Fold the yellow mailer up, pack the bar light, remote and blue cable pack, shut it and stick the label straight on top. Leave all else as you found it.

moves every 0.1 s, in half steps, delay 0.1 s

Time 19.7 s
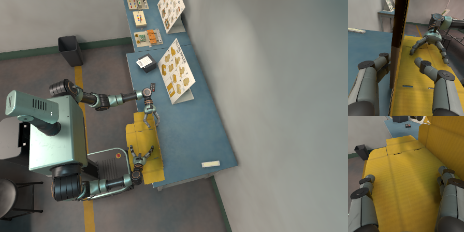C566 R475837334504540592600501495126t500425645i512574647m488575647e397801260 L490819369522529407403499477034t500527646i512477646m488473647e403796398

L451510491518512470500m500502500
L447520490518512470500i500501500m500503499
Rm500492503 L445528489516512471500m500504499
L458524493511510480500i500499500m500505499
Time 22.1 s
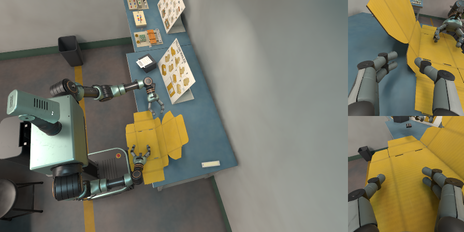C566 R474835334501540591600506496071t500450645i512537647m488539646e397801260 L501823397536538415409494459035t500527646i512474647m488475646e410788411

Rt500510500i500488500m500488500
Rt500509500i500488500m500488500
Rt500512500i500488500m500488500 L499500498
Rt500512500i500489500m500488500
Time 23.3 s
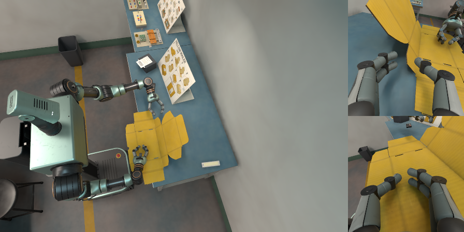C566 R474835334501540591600506496003t500487642i512508644m488508644e397801260 L501824397536538415409494459033t500525646i512475647m488475647e410788411

Rt500505499i500497499m500497499 Lt500452495i500513507m500511507
Lt500445484i500514506m500517505
Lt500461484i500514502m500512503
Rt500502500 Li500510500m500508501
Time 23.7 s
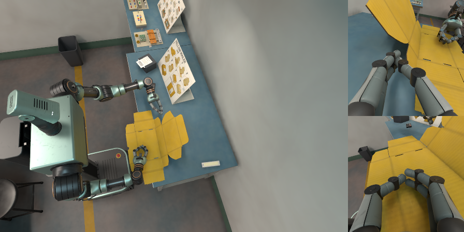C566 R474835334501540591600506496000t500492641i512505643m488505643e397801260 L501824397536537415409494459000t500481644i512478657m488479656e410788411

Lt500483489i500513498m500508500
Lt500486491i500513498m500508499
L499498498501500498500t500487491i500513499m500507500
R506498502499498498500t500499501i500502501m500502501 L492498500507506488500t500487490
R511498505499494496500t500495503i500506503m500506503 L483498502514512477500i500512499m500507499
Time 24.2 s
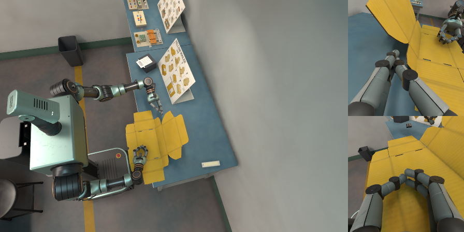C566 R474835334501541591600506496000t500493641i512505643m488505643e398801260 L501824397536537415409495459000t500480644i512477658m488476658e409788411

R515498506498492493500t500492504i500509503m500509503 L478500504517514469500i500508499m500508499
R517498507498492493500t500493503 L478500504517516467500t500483487i500508499m500508499
R517496507498492493500m500504501 L479500503518516470500t500483486i500507499
R515496506498492493500m500502501 L479498503518516470500
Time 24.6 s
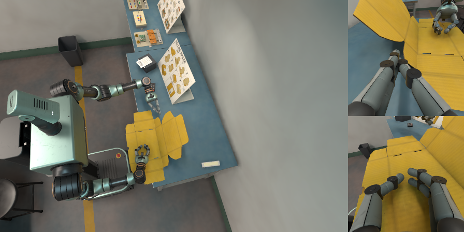C566 R478835335498542591600502501010t500486645i512513646m488513646e403802262 L496824398535540416407519470000t500482645i512478658m488478658e404789412

R515498506498492493500 L477500502518516470500t500482485
R515498506498492493500 L476500504519516468500t500478481i500506499m500505499
R517496507498492491500 L479500503519516468500
R515496506496492491500 L479498503517516469500t500481484
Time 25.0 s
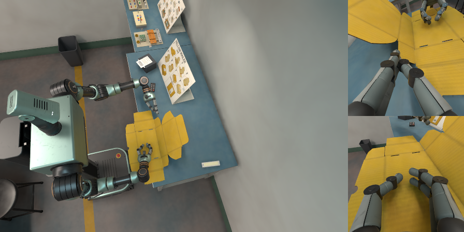C566 R481835337495544590600497507012t500485645i512514646m488515647e408802264 L492825399536544417411543484000t500482644i512479658m488479658e399790414

R515498506496492493500 L479500503517516469500t500481483
R515498506498492493500 L478500504517516469500t500479481i500505500
R517498507498492493500 L478500504519516468500t500481483m500504500
R515496506498492493500 L479498503518514470500
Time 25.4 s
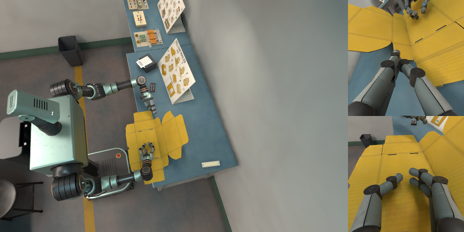C566 R485835338492546589599492513012t500485645i512514646m488515647e413802266 L488825400536546419422562500000t500483644i512479658m488479657e394790415

R515496506498492493500 L477500502518514470500t500479481
R515496506498492493500 L477500502517516469500t500480481i500504500m500503500
R513500506498492493500 L479500503517516469500t500483484
R513500506498492493500 L479500501518516470500t500484483
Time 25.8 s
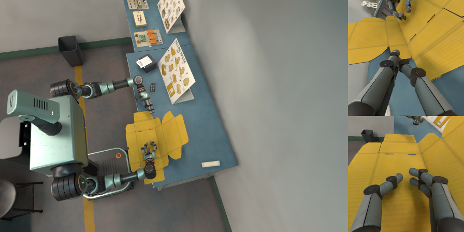C566 R488835340489548587597487519012t500485645i512514646m488515647e418802268 L484825401538548421438577517000t500481642i512477658m488477658e388790417

R510506503497496495500 L479498501519516468500t500485485i500504500m500504500
R508510502499498498500 L477498500519516468500t500484484
R502516501 L477500500517516469500t500485485
R500518500 L473500499516514471500t500485484i500505499m500505500
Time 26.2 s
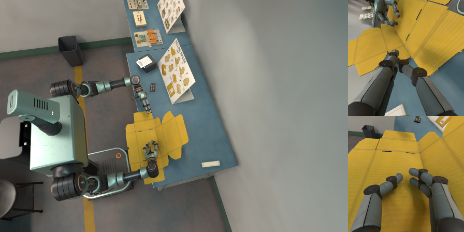C566 R490836341488549586596485522012t500485645i512514646m488515647e421802269 L480826401540550423460585534000t500481641i512477658m488477658e381789419

R499514498 L457500497513510476500
L436502493511506482500t500485485
L414504487t500484484m500502500
L398504479501500496500t500485486m500501500
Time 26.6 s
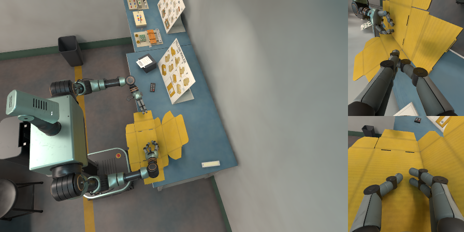C566 R490837341488548587596484522012t500485645i512514646m488514646e421801269 L469826401543550425475586544000t500482640i512478658m488478658e366784423

L396506470498498499500m500502500
L399508460498496499500m500504500
L413516448
Rm500501501 L426524437496498499500t500486487
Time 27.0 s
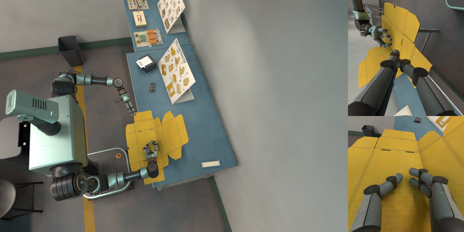C566 R490837341489548587596483522012t500485645i512514646m488514646e421801269 L448828394545550426475587543000t500482640i512478658m488478658e347770429

Rm500501502 L440532424493498496500t500485486m500502500
L449538414493498496500t500486487
L454542407493496496500t500485487
Rm500502502 L457542406495498497500t500483485m500504500
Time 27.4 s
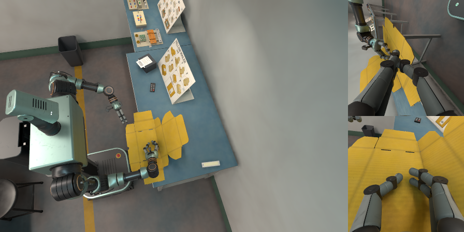C566 R490837341489548587596483522012t500485645i512514646m488514646e421801269 L436835378547545425477589539000t500482640i512478658m488477658e336775415

L473544406495500497500t500486488
L496546408494502498500t500486488i500503499
L519548406492504498500i500503499m500502500
Rm500502501 L534546412495506497500i500503499
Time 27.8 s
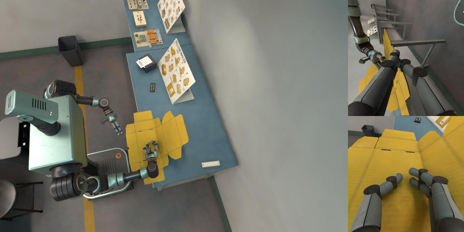C566 R490837341489548587596483522012t500485645i512514646m488514647e421801269 L432844359549541423479591535000t500482641i512478658m488478658e335787389

L556534422497504497500
L572516441498504499500m500504500
L556504469t500487488
L525500490t500484484
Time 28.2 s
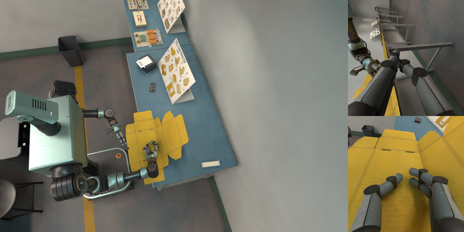C566 R490837341489548587596483522012t500485645i512514646m488515647e421801269 L443850344548537420482593532000t500482641i512478658m488478658e347795372

Lt500485486m500504500
Lt500484486m500506499
L504494501t500486488m500509499
L503476503m500510499
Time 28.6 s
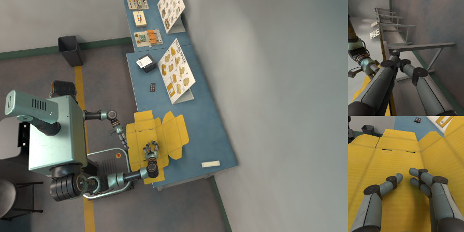C566 R490837341489548587596483522013t500485645i512514646m488516647e421801269 L444850343548537420482593533000t500483641i512479658m488479658e347795372

L505452503m500510499
Rm500500501 L509438505501500502500m500510498
L517436507505500503500m500512498
L530442510507500504500t500483485m500512498
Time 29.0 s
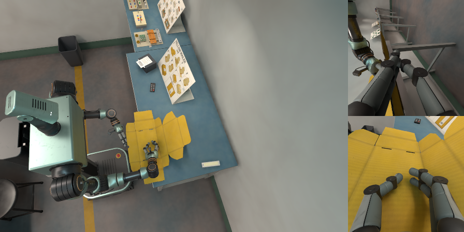C566 R490836341489548587596483522012t500485645i512514646m488515647e421801269 L445842343547539421481592533000t500483641i512479657m488481657e345794372

L540446513509500506500t500484485m500513497
Rm500499500 L552454514511500507500t500485486
L558464516512500507500t500484485m500514497
L562476517512500507500t500483485i500502500m500504500
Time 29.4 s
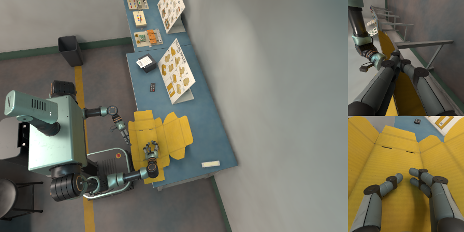C566 R490836341489548587596483522012t500485645i512514646m488515647e421801269 L453832346546546424477589540000t500484641i512480657m488483657e351797372

L564486515512500509500t500485487m500501500
L568498518512498507500t500483485m500499500
L562510517512498507500m500499500
Rm500498500 L541510511
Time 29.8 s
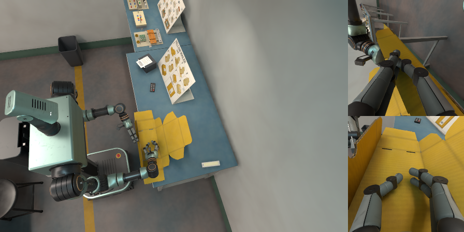C566 R490837341489548587596483522013t500485645i512514646m488516647e421801269 L465831349543555428472584547000t500483640i512479658m488481657e365801371

Rm500498500 L515502504m500501500
Rm500498501 L481494503501498498500m500502500
L449488503497498497500t500485487m500503500
L427494509495498497500m500503500
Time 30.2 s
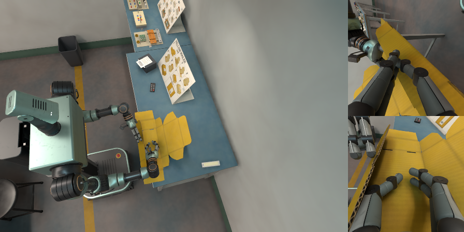C566 R491837341488548587596483522012t500485645i512514646m488516647e421801269 L465831350542556429472583549000t500482640i512478658m488479658e362800372

Rm500497500 L423506517495498497500t500487489m500503500
L427518526495500497500t500486488m500502500
L435524532494500498500t500488490i500503499
Rm500496499 L448524548498500499500i500503499
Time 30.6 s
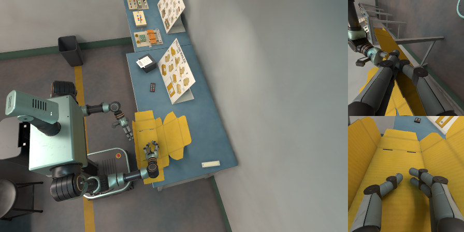C566 R490837341489548587596483522013t500485645i512514646m488516647e421801269 L450833353544553427474585546000t500481640i512478658m488479658e345794384

Rm500496499 L465520561503500503500t500486488i500504498
Rm500495499 L475518572507500504500t500486489
L479516569509500505500t500489491
L485510548t500489491i500506498m500503499
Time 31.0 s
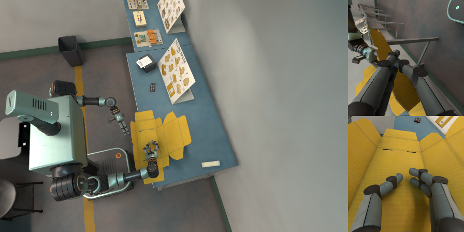C566 R491837341489548587596483522012t500485645i512514646m488516647e421801269 L443837366543555429472583548000t500480639i512479657m488477658e341786403

Rm500495499 Lt500488491i500510497m500503499
Lt500486489i500505499m500500499
Lt500490492i500504500m500507498
Lt500489491m500507498
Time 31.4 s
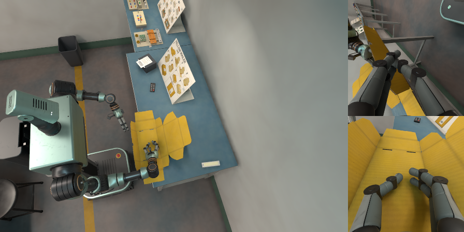C566 R491837341489548587596483522012t500485645i512514646m488515647e421801269 L441838371542557430471582549000t500478639i512479656m488477657e340784406

Rm500494499 Lt500490492m500509497
L501500511501498502500t500491493i500510499m500506498
L504500532505492505500t500491492i500507500m500505499
L507498550507486506500t500490491i500509499
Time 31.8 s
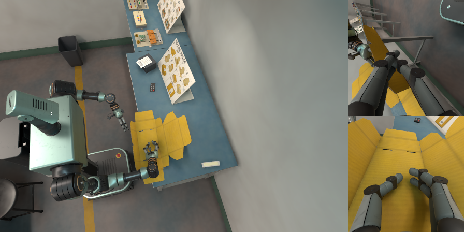C566 R491837341489548587596483522012t500485645i512514646m488515647e421801269 L442838373543559431469581550000t500478639i512478657m488480655e340783408

L507498558509484506500t500488489i500507499m500505500
Rm500494498 L518494548507490506500t500489490i500507499m500505500
L540486529507500504500t500490492
Rm500493498 L558478509507508504500m500506500
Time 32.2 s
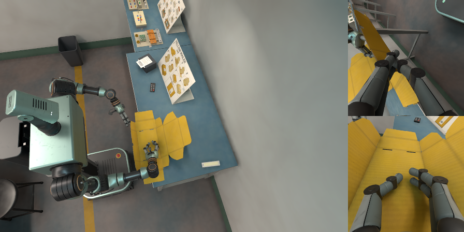C566 R491837341489548587596483522012t500485645i512514646m488515647e421801269 L446837383545564437462577552000t500478639i512478657m488479656e343780417

L565474499507512504500t500492493i500507498
L563474490509516505500t500489491m500508499
L561474481511522505500t500490491i500507498m500506500
L557478472511526507500t500492492i500506499
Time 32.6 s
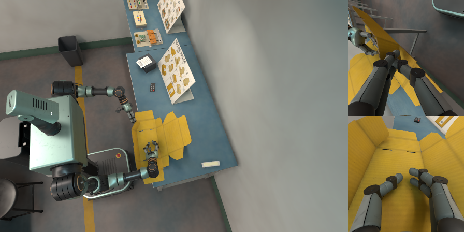C566 R491837341489548587596483522012t500485645i512514646m488515647e421801269 L459832382535569437467572560000t500478640i512479656m488479657e359791410

L557482466511530505500t500491492
L556486459511532505500t500490491i500505500m500505500
L550492453511530505500t500489491i500505500m500503499
L535496447512526503500i500509499m500503499
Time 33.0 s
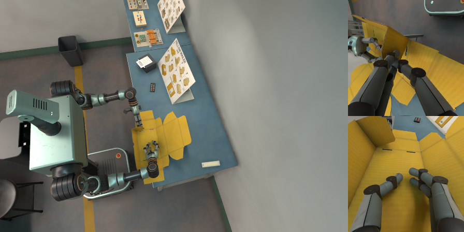C566 R491837341489548587596483522012t500485645i512514646m488515646e421801269 L470830374519575436478567571000t500479640i512480657m488476658e382800395

L511500443512522503500t500489492i500505500m500505498
Rm500493499 L488506443510518503500t500488492i500506500
L473514445506516502500i500506500m500504498
L475498462502512499500i500507499
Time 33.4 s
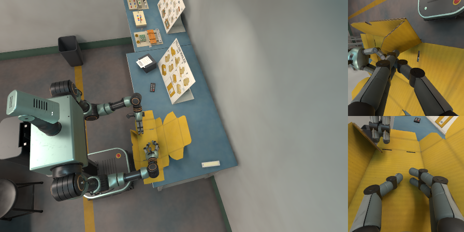C566 R491837341489548587596483522012t500485645i512514646m488515647e421801269 L469831363509579439488562578000t500477640i512476658m488478656e389802379

L494450490i500505500m500505499
L513420522499500498500t500492494i500505499m500504500
L524428550496494499500t500491493i500506499m500506499
Rm500492497 L528456574494488500500t500493495m500506500
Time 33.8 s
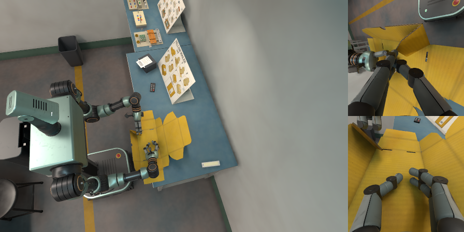C566 R491837341489548587596483522012t500485645i512514646m488515647e421801269 L470820365510578439489562578000t500476640i512476657m488477657e392801384

L530486591490484499500i500509498m500504500
L528502603488480499500m500505500
L529506609488478497500m500504500
Rm500493498 L533510602488478497500t500493494i500509498
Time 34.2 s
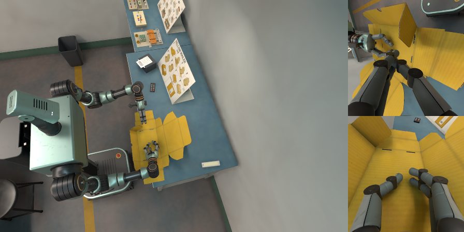C566 R491837341489548587596483522012t500485645i512514646m488514646e421801269 L477818385518574435480568571000t500476640i512478657m488476657e391795407

L541516594489478495500t500490491i500510498
L555528575487480494500t500491492i500507500
L571544550485484494500t500493494
L583558529486488492500
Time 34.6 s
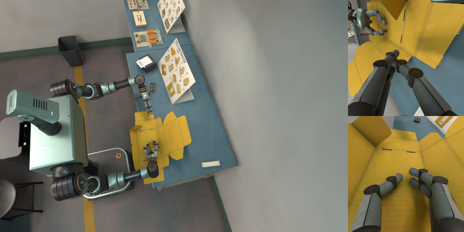C566 R491837341489548587596483522012t500485645i512514646m488515647e421801269 L488824402529566431473575560000t500477640i512477657m488476657e396790415

L586564511488490493500i500508499
L574566495491496495500m500504499
L557564474493504496500
L544560460497510497500t500493493i500507500m500504500
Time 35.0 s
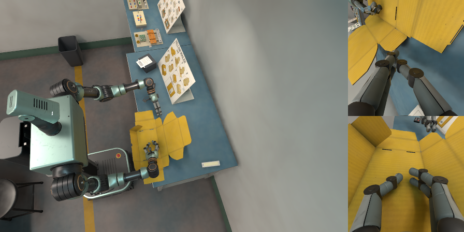C566 R491837341489548587596483522012t500485645i512514646m488514646e421801269 L503837402533558426475581553000t500477640i512477657m488477657e415786409

L510528461501514498500
L476486475502516501500
L456460480506518502500m500503500
L453454475508520502500t500491493i500506499m500503499
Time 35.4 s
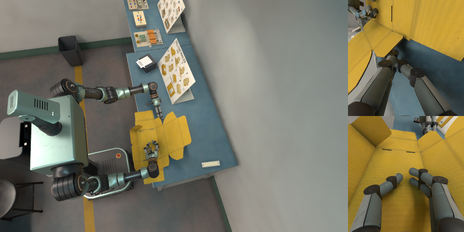C566 R491837341489548587596483522012t500485645i512514646m488514646e421802269 L501838396525559423481581556000t500479640i512477658m488477658e416787407

L462456463510518503500t500489492i500507498
L471460453512514503500i500505498
L476466444515508504500t500490493i500503499m500503499
L475474439517500505500t500491493i500504499m500504500
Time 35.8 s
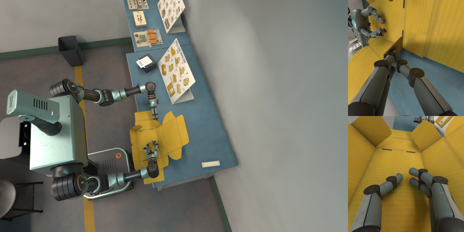C566 R491837341489548587596483522012t500485645i512514646m488515646e421801269 L495830387517567427486575565000t500477639i512478657m488477657e410792402

L478484434517496505500t500493494i500504500m500505500
L483492431517492505500i500506500
L499500435517488507500i500505500m500504499
L517508443515482506500i500504500
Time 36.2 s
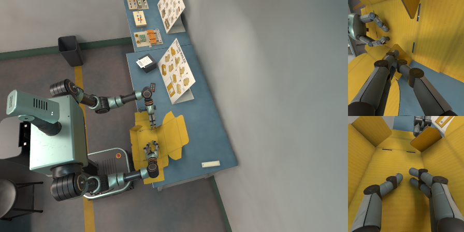C566 R491837341489548587596483522012t500485645i512514646m488515647e421801269 L492828374518576437479565573000t500477640i512477657m488477657e406797390

L533520453510484503500i500504500
L537528462504486501500m500504500
L515494481502492501500
L484442498i500504499
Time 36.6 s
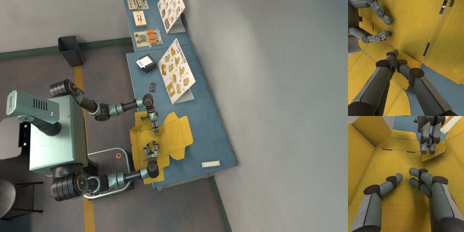C566 R491837341489548587596483522012t500485645i512514646m488515646e421801269 L498831366522579443471561573000t500477640i512476658m488477657e409797380

L461418514499498498500m500504500
L447426527494500498500t500492494m500504499
L440450548486500496500i500504499m500504499
L430470566481500493500i500505499
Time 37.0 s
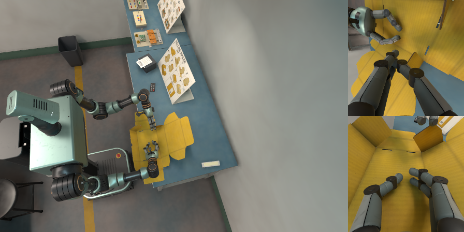C566 R491837341489548587596483522012t500485645i512514646m488515647e421801269 L488817372524576440471564571000t500477639i512477657m488477657e401799389

L425482577479498492500t500493495m500504499
L425482579477498492500m500505498
L425482577477498492500i500506499m500505499
L426484575478498490500i500505500m500506499
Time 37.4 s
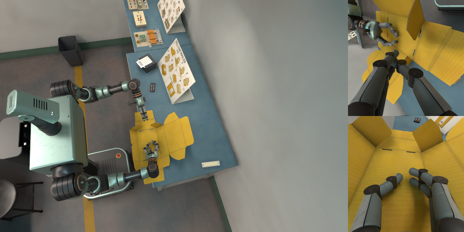C566 R491837341489548587596483522012t500485645i512514646m488515647e421801269 L473813387529565430474576560000t500476639i512477657m488477656e379791416

L425484577478498490500t500494494i500506500m500505500
L428484576480498490500i500505500
L451488553485498494500i500505500m500504500
L479496523m500504500
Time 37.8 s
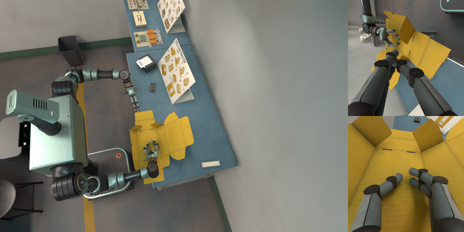C566 R491837341489548587596483522012t500485645i512514646m488515647e421801269 L460810402534554423478584549000t500477639i512476657m488477657e362769437

Li500505499
Rm500492498 Li500504499m500504500
Lt500492495i500504499
Li500504499m500503500
L499498498t500497498i500502499m500501500
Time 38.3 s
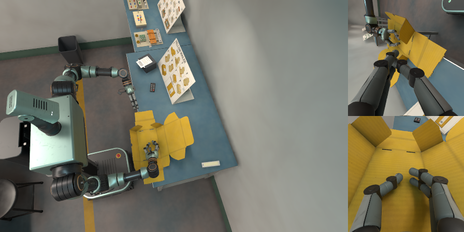C566 R491837341489548587596483522012t500485645i512514646m488514646e421801269 L459810402534553422478585548000t500476640i512477657m488476657e361769437

Lt500517510i500490500m500489500
Lt500551517i500468498m500473498
Lt500582512i500454493m500459494
Lt500583496i500459491m500462492
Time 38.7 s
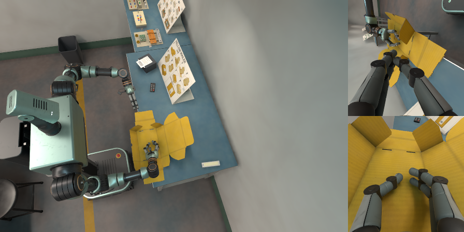C566 R491837341489548587596483522012t500485645i512514646m488515646e421801269 L459810402534553422478585548032t500507654i512458657m488459657e361768437

Li500477493m500477493
Li500487495m500483494
Lm500491496
Lt500503499i500496498m500495497
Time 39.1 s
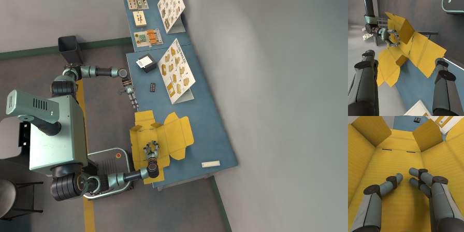C566 R491837341489548587596483522012t500485645i512514646m488515646e421801269 L459810402534553422478585548126t500575646i512425648m488427648e361768437

L497510503498500499500t500494500i500507499m500506499
L490540514493500496500t500488500i500514499m500512499
L482568522487498494500m500510499
L479578525485496494500t500492499i500506498m500509499
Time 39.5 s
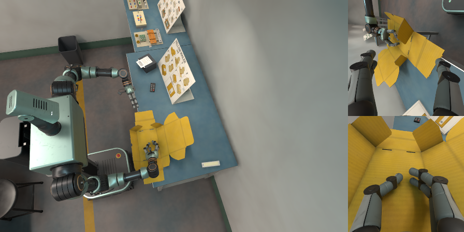C566 R491837341489548587596483522012t500485645i512514646m488515647e421801269 L458815404535550421480587545115t500567647i512436648m488435647e361773434

L478580527486496492500t500494500i500509500m500510500
L481578526488498493500t500494500i500511500m500511500
L481580526485498494500t500493499i500512500m500512500
L481576526485498494500t500493499i500511500m500511500
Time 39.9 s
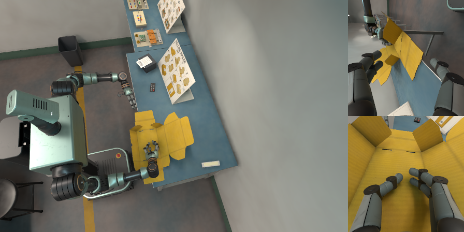C566 R491837341489548587596483522012t500485645i512514646m488515647e421801269 L454831410539539417483592535095t500559646i512446647m488447647e365782426

L481576526487496494500t500493500i500512500m500512500
L483574524489496493500t500492500i500512500m500512500
L487574519491496495500t500492500i500512500m500512500
L496576507496496499500t500491500i500512500m500512500
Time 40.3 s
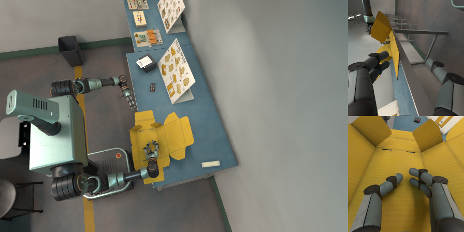C566 R491837341489548587596483522012t500485645i512514646m488515647e421801269 L451847415543528414488596525072t500550646i512460647m488461647e378788420

L504574493503496503500t500491500i500512500m500512500
L509560473505496503500t500491500i500512500m500512500
Rm500492499 L511540457t500489500i500513500m500513500
Rm500493499 L516518440502500501500t500488500i500512500m500511500
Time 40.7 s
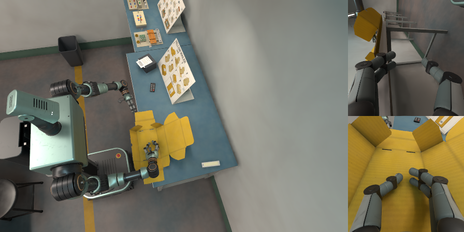C566 R491837341489548587596483522012t500485645i512514646m488514646e421801269 L452861412545528415486596525047t500539646i512475647m488475647e388790416

L516494434498504499500t500488500i500506500m500506500
L510458455498504499500t500487500i500504500m500504500
L504428476500504500500t500487500
Rm500493498 L502410486504502501500t500495498i500506498m500506498
